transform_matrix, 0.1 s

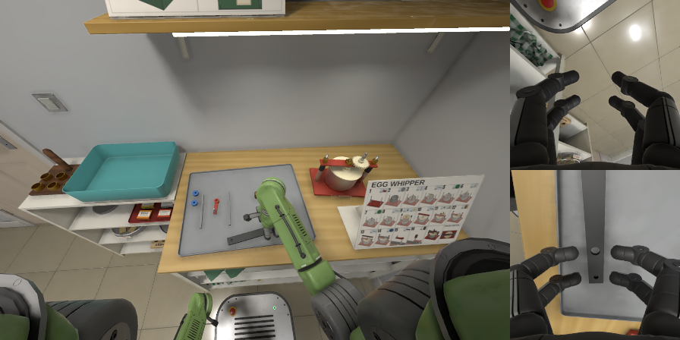R 387 -73 919, 0 0 -100, 98 21 0, 35, tips 18 -25 131, 18 26 130, -18 26 130, -18 -26 130. L 129 255 546, -9 24 -97, -83 51 21, 40, tips 18 28 147, 18 -28 147, -18 -28 147, -18 28 147. Base. Camera 107 -5 1617, 64 -4 -77, -7 -100 0
right matrix: -0.212 0.977 0.001 0.387 0.977 0.212 -0.001 -0.073 -0.001 0.001 -1.000 0.919; gripper: 0.035; thumb: 0.018 -0.025 0.131; index: 0.018 0.026 0.130; middle: -0.018 0.026 0.130; ring: -0.018 -0.026 0.130
left matrix: -0.543 -0.835 -0.094 0.129 -0.826 0.510 0.239 0.255 -0.152 0.208 -0.966 0.546; gripper: 0.040; thumb: 0.018 0.028 0.147; index: 0.018 -0.028 0.147; middle: -0.018 -0.028 0.147; ring: -0.018 0.028 0.147
base: 0.000 0.000 0.000

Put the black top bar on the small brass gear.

right matrix: -0.213 0.977 0.002 0.388 0.977 0.213 -0.001 -0.073 -0.002 0.002 -1.000 0.899; thumb: 0.018 -0.026 0.131; middle: -0.018 0.026 0.131; ring: -0.018 -0.026 0.131
left matrix: -0.543 -0.834 -0.095 0.130 -0.826 0.510 0.240 0.255 -0.152 0.209 -0.966 0.546
